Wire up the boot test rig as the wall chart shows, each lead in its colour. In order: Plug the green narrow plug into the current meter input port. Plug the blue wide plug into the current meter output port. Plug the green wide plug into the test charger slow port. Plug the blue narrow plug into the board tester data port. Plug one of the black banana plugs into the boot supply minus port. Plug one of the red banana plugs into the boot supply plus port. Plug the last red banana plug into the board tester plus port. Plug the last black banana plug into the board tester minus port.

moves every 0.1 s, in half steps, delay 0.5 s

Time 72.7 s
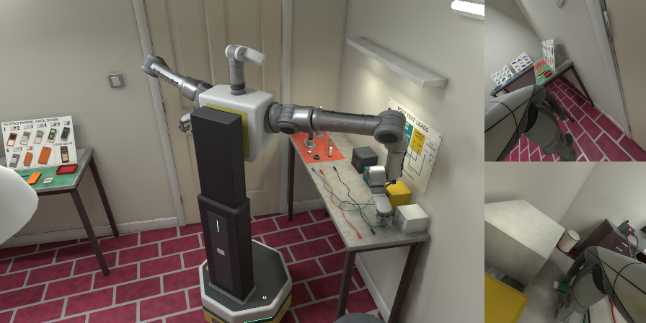C532 R643773537502600497506497400014t516529623i518571622m507548571r489545563e626647531 L405729702495600508600505501015t516471622i518427624m507453580r489457571e371627700

R497490499m500500501r500500501
R493476499i500499500
R485468497
R470472496
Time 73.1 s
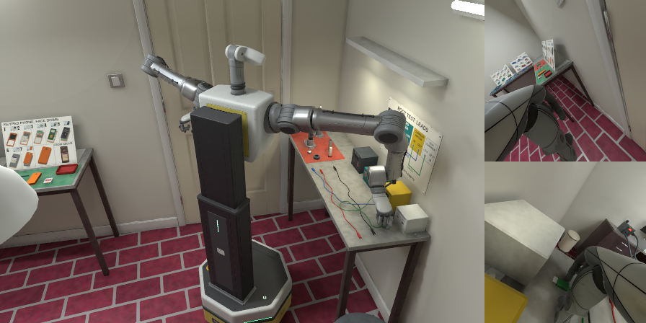C532 R643773537502600497506497400016t516529622i517574623m507547579r489544570e626647531 L405729702495600508600505501015t516471622i518427624m507453580r489457571e371627700

R472482495
R485494497
R495498498
hold
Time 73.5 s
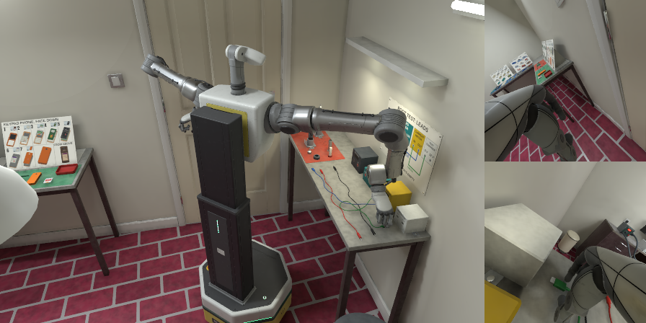C532 R642770537502600497506497400014t516529622i518572623m507547580r489544571e625645530 L405728702495600508600505501015t516471622i518427624m507453580r489457571e371627700

hold
hold
R509508492499508498500
R522516485499514498500
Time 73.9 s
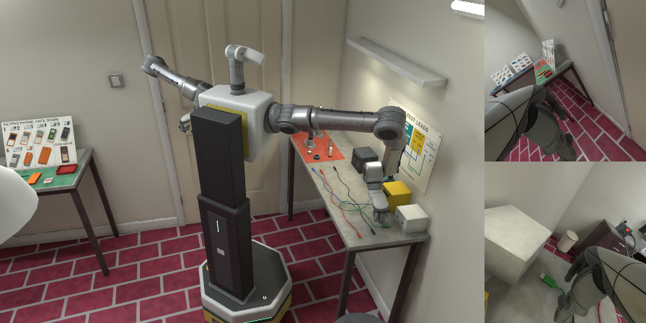C532 R638767536502600497506497400014t516529622i518572623m507547580r489544571e624642529 L405729702495600508600505501015t516471622i518427624m507453580r489457571e371627700

R526524485500514500500
R522528485500512500500
R513526490500508500500
R502522496
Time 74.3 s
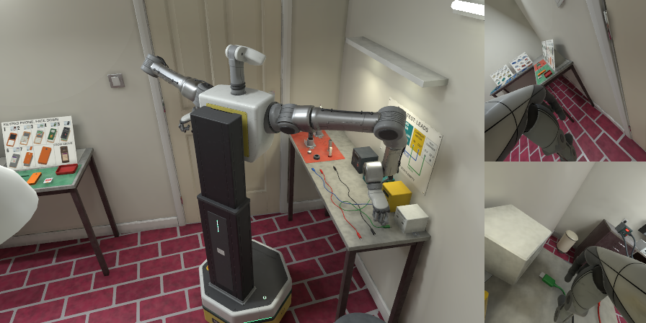C532 R638767536502600497505497400014t516529622i518572623m507547580r489544571e624642529 L405729702495600508600505501015t516471622i518427624m507453580r489457571e371627700

hold
Rt500501501i500499501
R499508498500500500500t500504501i500496501
hold
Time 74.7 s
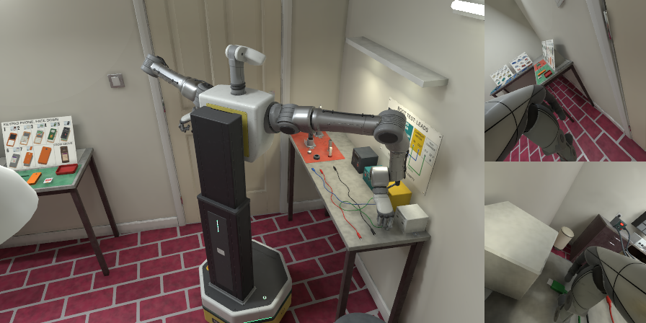C532 R643773533502600496495497400014t516529622i518572623m507547580r489544571e625646530 L405728702495600508600505501015t516471622i518427624m507453580r489457571e371627700

hold
R498510501t501504500i501495500
R498510501t501504500
Rt501504500
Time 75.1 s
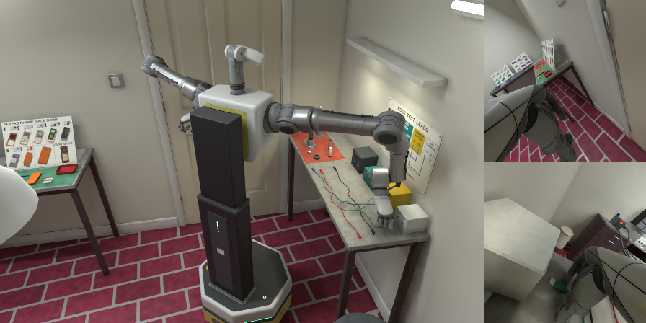C532 R644774533502600496495497400014t516529621i518572623m507547580r489544571e626648531 L405729702495600508600505501015t516471622i518427624m507453580r489457571e371627700

Rt500504500i500495500
Rt500504500
hold
Rt501504501
